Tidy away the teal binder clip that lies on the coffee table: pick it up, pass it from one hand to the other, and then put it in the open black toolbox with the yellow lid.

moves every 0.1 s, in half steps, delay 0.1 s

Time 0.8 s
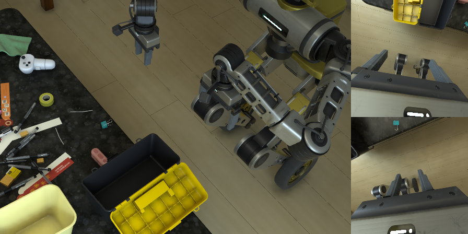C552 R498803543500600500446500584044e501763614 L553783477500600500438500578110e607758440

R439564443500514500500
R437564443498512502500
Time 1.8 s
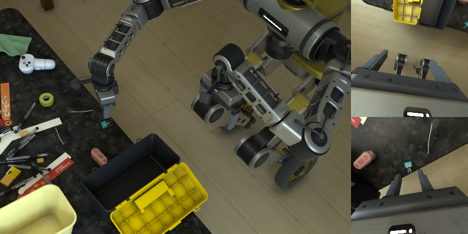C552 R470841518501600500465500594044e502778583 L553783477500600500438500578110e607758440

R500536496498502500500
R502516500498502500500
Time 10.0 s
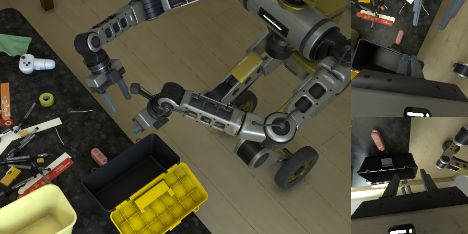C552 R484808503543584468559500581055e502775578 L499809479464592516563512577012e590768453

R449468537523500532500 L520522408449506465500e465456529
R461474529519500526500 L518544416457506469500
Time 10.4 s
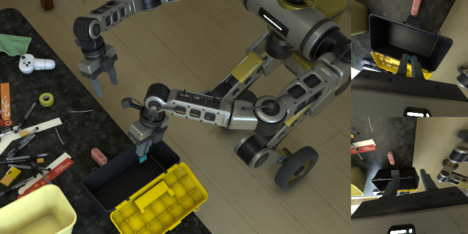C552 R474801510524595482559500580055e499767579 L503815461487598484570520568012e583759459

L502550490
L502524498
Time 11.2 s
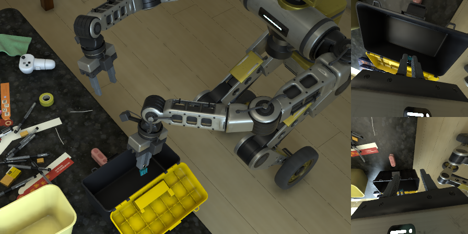C552 R474801511522596483559500580055e499765579 L504825458490598481571521567012e581764462

L500576498
L500580500
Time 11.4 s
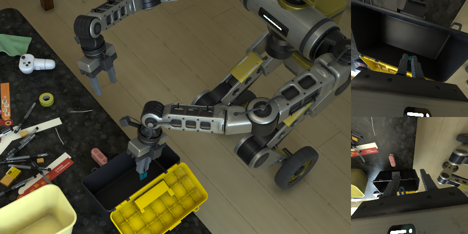C552 R474801511522596483559500580055e499765579 L504832458490598481571520567012e581767464

L500574502
L500560500
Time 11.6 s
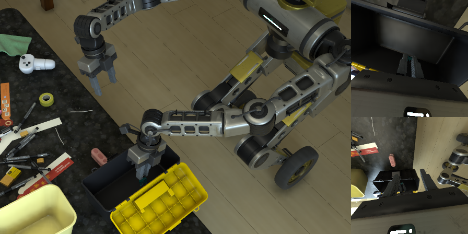C552 R474801511522596483559500580055e499765579 L504841458490598481571520567012e580771467

L500546500
L498528500
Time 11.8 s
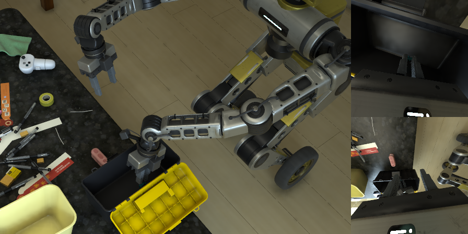C552 R474801511522596483559500580055e499765579 L504847458490598481571520567012e579774470

L500512500
hold
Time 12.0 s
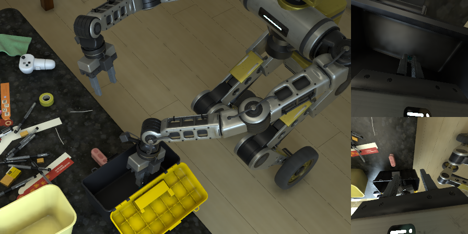C552 R474801511522596483559500580055e499765579 L504850458490598481571521567012e579776472

hold
hold
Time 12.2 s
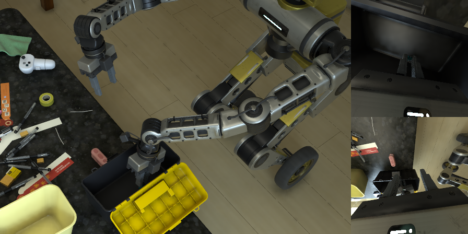C552 R474801511522596483559500580055e499765579 L504850458490598481571521567012e579776472

L500500500500500500533
hold
hold
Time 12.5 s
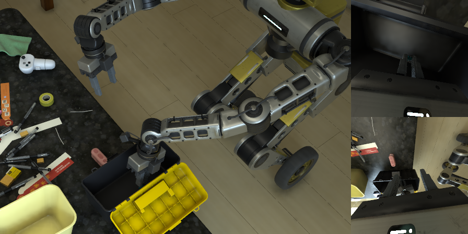C552 R474801511522596483559500580055e499765579 L504850458490598481571521567014e579776472

hold
L500490502
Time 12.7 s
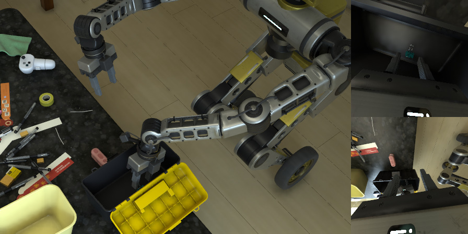C552 R474801511522596483559500580055e499765579 L504850458490598481571521567045e579776472

L500472504
L502452504502500500500e507472468
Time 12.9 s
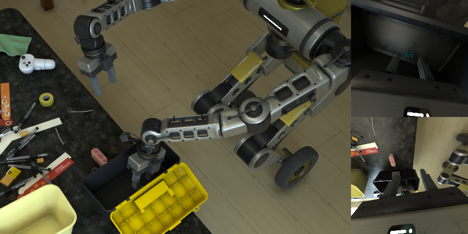C552 R474801511522596483559500580055e499765579 L504849458490598481571521567045e579776472

L504434506504500498500
L506420510504500498500
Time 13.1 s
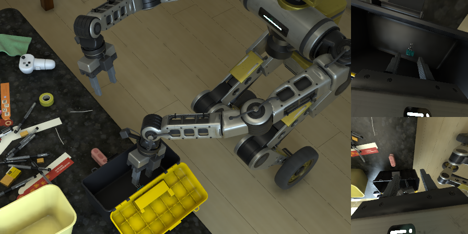C552 R474801511522596483559500580055e499766579 L504844459490598481571521567045e580773468

L506408514504500498500
L506404512504500496500
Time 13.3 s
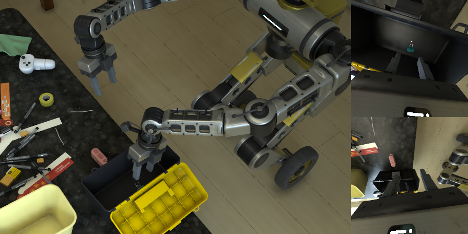C552 R474801511522596483559500580055e499766579 L505836460490598482571519567045e581769465

L506408512506500496500
L504420510
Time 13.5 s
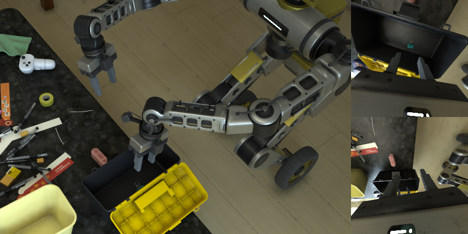C552 R474801511522596483559500580055e499766579 L505825461491598484572517568045e581764462

L504436508504500498500
L504458506
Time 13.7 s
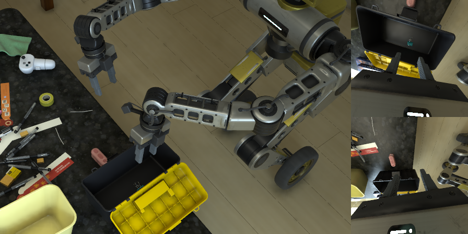C552 R474801511522596483559500580055e499766579 L506816462492599485572516568045e582760460

L502482502
hold
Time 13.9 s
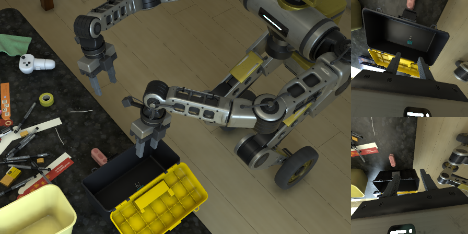C552 R474801511522596483559500580055e499766579 L506812463493599486572515568045e582758460

hold
hold
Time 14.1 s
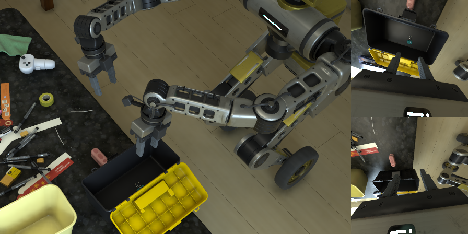C552 R474801511522596483559500580055e499766579 L506811463493599486572515568045e582758460

L500500500
hold
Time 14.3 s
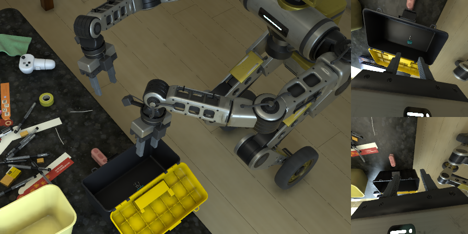C552 R474801511522596483559500580055e499766579 L506811463493599486572515568045e582758460

hold
hold
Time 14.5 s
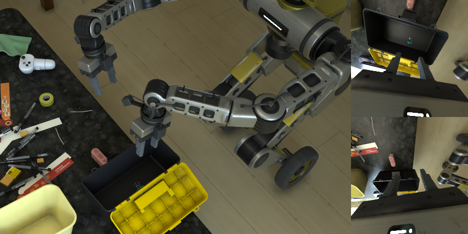C552 R474801511522596483559500580055e499766579 L506811463493599486572515568045e582758460

hold
hold
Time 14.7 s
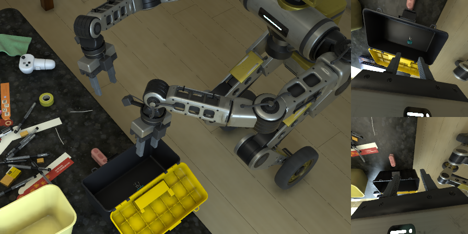C552 R474801511522596483559500580055e499766579 L506811463493599486572515568045e582758460

done
